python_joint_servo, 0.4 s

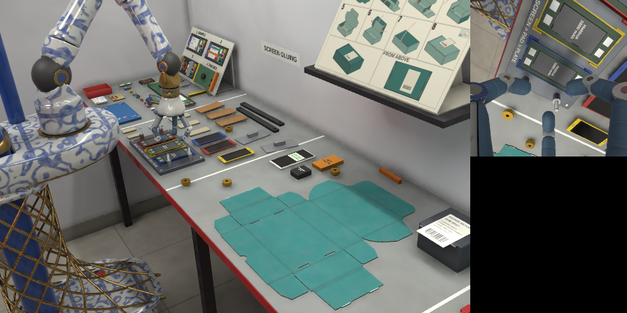R joints -20 37 -39 130 43 32 -53, 373 -83 87, -9 -1 -100, 100 1 -9, 49, tips 0 -33 133, 28 16 133, -28 16 133. Torso joints 558. Base. Camera -137 -1538 808, 40 79 -47, 87 -48 -7
arm.servo_j([-0.354, 0.654, -0.676, 2.266, 0.743, 0.555, -0.917])
arm.gripper.move(0.049)
arm.move_thumb(0.000, -0.033, 0.133)
arm.move_index(0.028, 0.016, 0.133)
arm.move_middle(-0.028, 0.016, 0.133)
torso.move(0.558)
base.move(0.000, 0.000, 0.000)

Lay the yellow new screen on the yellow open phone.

arm.servo_j([-0.365, 0.674, -0.711, 2.224, 0.739, 0.598, -0.916])
